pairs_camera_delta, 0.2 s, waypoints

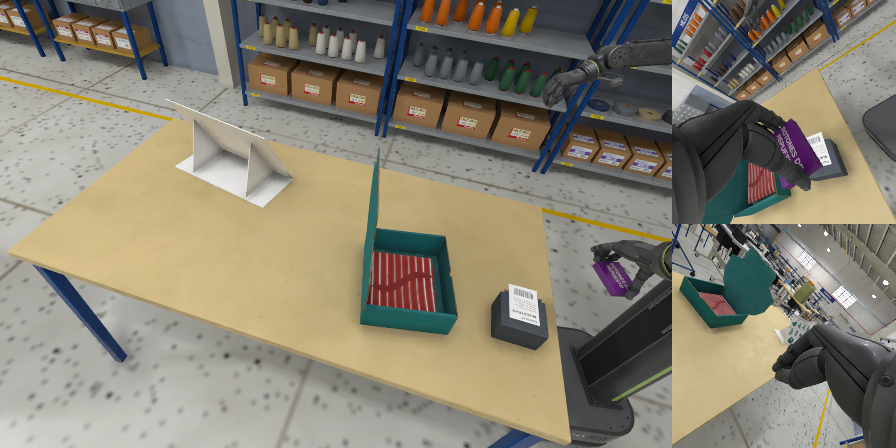R 678 -378 1154, -37 70 62, -90 -10 -42, 0, tips 9 35 104, 18 40 105, 3 43 106, -11 42 102, -23 44 92. L 564 102 731, -6 67 74, 0 74 -68, 72, tips 13 6 105, 17 -79 107, 3 -78 106, -11 -78 103, -23 -90 84. Base. Camera 906, 7 -69 -72

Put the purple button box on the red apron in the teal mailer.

R: position x=+3 y=-1 z=+0 thumb thumb_x=-1 thumb_y=+2 thumb_z=-1 index index_x=+0 index_y=-1 index_z=+0 middle middle_x=+0 middle_y=-2 middle_z=-1 ring ring_x=+0 ring_y=+1 ring_z=+0 little little_x=+0 little_y=+0 little_z=+0 | L: position x=+3 y=-1 z=-1 rotation rx=+0.0 ry=-0.1 rz=+0.1 grip=-15 thumb thumb_x=-2 thumb_y=-17 thumb_z=+3 index index_x=-1 index_y=+6 index_z=+1 middle middle_x=+1 middle_y=+8 middle_z=-1 ring ring_x=+0 ring_y=+4 ring_z=+0 little little_x=+0 little_y=+1 little_z=+0 | base forward=+15 left=+4 turn_left=+0.1
